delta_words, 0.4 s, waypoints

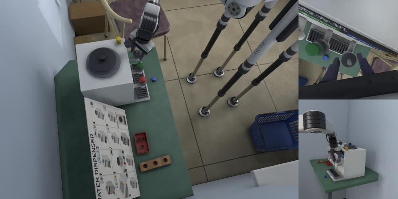R -13 949 593, -20 98 -3, -75 -13 64, 47. Base. Camera 1121, 5 94 35, 100 -5 0

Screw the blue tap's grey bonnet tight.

R right 0 tipaway 0 close 18 B500500500
